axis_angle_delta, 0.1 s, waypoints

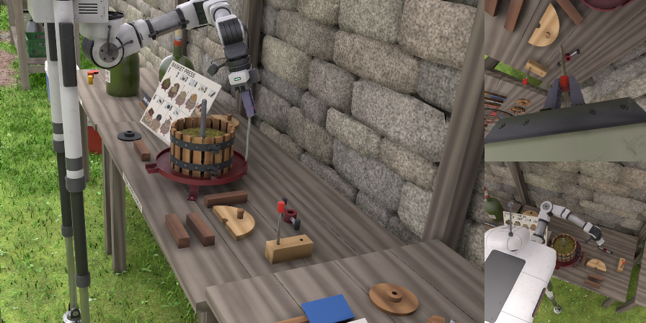R 572 -386 332, 26 -19 -95, 58 81 0, 16. Base. Camera -80 -1668 794, 41 82 -40, 91 -42 7

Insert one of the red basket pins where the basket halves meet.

position: -1.3 5.3 1.2; rotation: 0.08 0.09 0.99 4.0; gripper: 0.0
base: 0.0 0.0 0.0
